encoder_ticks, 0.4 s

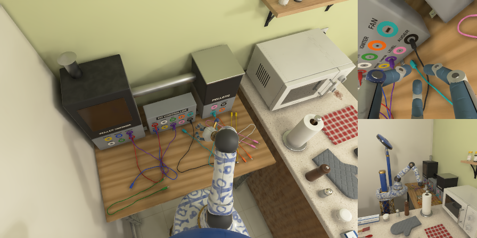R joints 21 40 -12 121 -71 -48 -153, 564 -122 92, 70 31 -64, -58 -26 -77, 24, tips 0 -20 147, 18 10 147, -17 10 147. Torso joints 588. Base. Camera 9 180 1335, 47 -15 -87, -32 -95 -1
2292,2504,1916,3425,1238,1503,310,24,0,-20,147,18,10,147,-17,10,147,588,0,0,2048

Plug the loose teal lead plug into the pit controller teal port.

2273,2562,1938,3407,1245,1482,255,24,0,-20,147,18,10,147,-18,10,147,588,0,0,2048
